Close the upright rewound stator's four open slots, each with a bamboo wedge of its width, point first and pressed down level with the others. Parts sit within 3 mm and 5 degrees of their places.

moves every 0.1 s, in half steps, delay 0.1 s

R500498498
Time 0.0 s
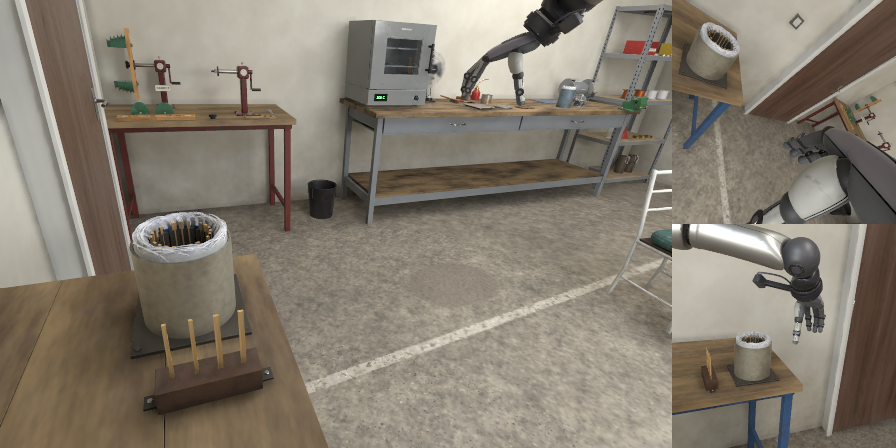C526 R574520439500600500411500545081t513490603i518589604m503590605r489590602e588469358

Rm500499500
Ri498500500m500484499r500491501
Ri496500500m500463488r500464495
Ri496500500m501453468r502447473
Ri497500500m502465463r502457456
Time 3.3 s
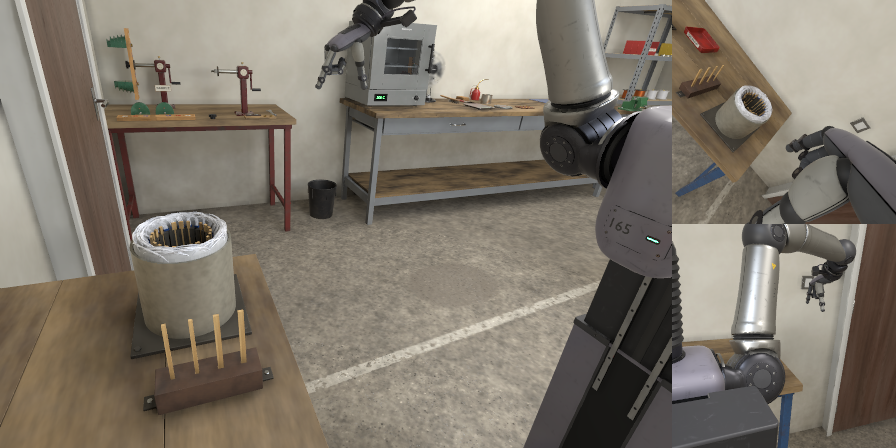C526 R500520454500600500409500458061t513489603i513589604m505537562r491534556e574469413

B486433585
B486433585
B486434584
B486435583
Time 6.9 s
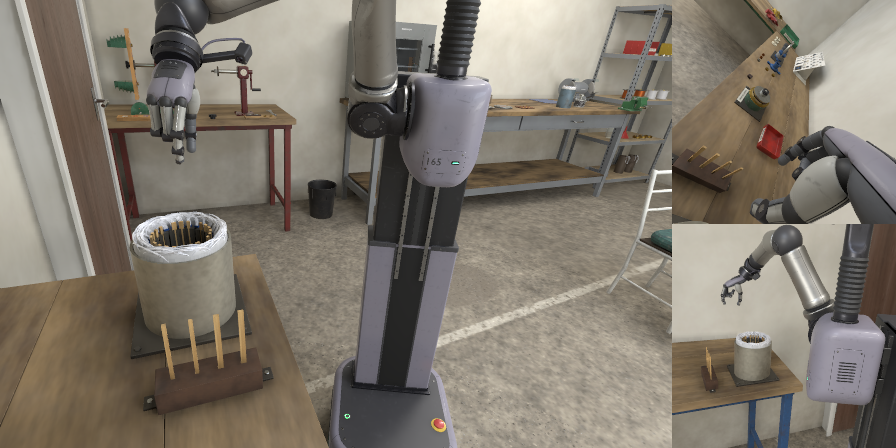C526 R452538377500600497509497400026t513512605i513564605m505537562r491534556e512472428

R566582443496480500500t500503500
R566582443496480498500t501508498i501488497m500500499r500500499
R564584445496482498500t500502500i500498500m501500500r501500500e488522471
R562586447496482498500t501512497i501489497r500500499
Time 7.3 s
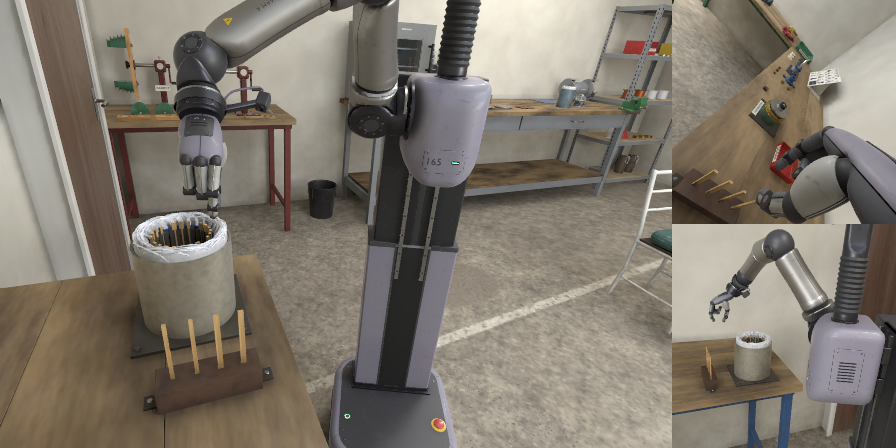C526 R464553367501600496521496402012t513521604i514555604m505537561r492534555e513475423

R555590452496482500500t502525491i503479491m500500498r500500498
R547594460496482500500t499497501i499504501m500500501r500500501
R532586474r500500501
R521570486
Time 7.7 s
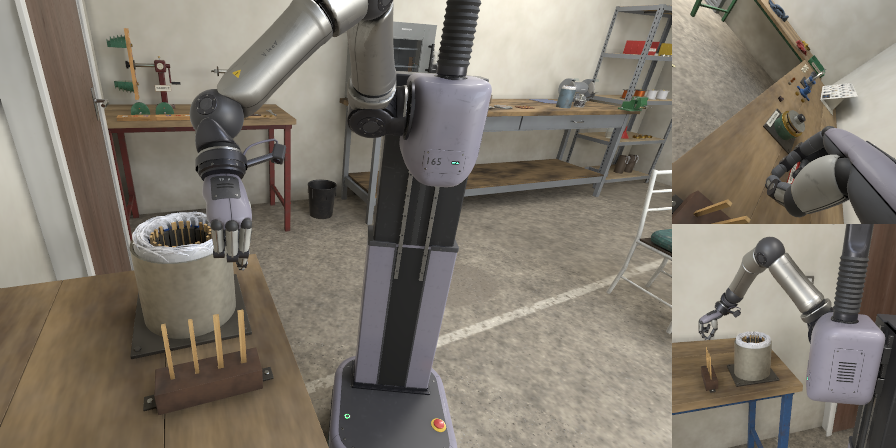C526 R473570358502600494532494405000t513530602i514549603m505537561r492534555e510481416

R510540495
R506516500
hold
hold
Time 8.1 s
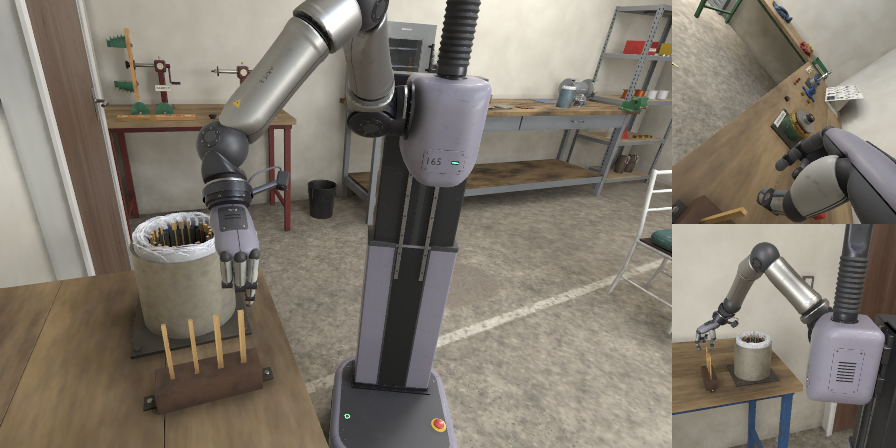C526 R474577357502600493533493406014t512521605i513558605m506537563r492534555e507485413

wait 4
R504496504
hold
hold
hold
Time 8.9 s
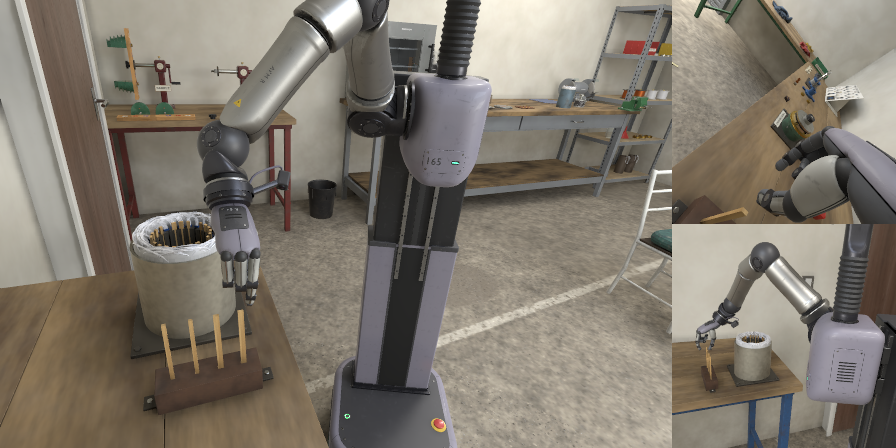C526 R475577357502600493533493406015t512520605i513558605m506537563r492534555e507485413

R492512507500502500500t500502500
R483526515500504500500t501508498i501494499m500500499
R477534520500506500500t500502500i500498500m499500500
R479532520500506500500t501508498i501493498m500500499r500500499
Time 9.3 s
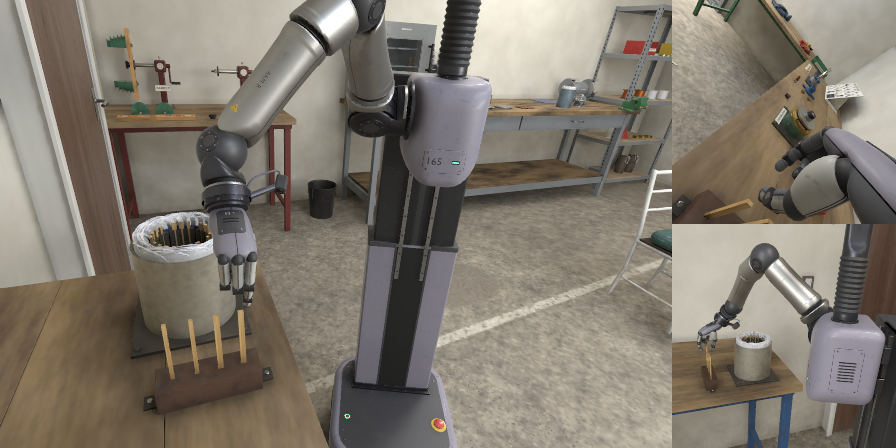C526 R473580359502600494531493405009t513524604i513555605m506537562r492534555e506486413

R487522513t500497501i500501501m500500501r500500501
R497510508r500500501
Ri499503501
Rt500498500
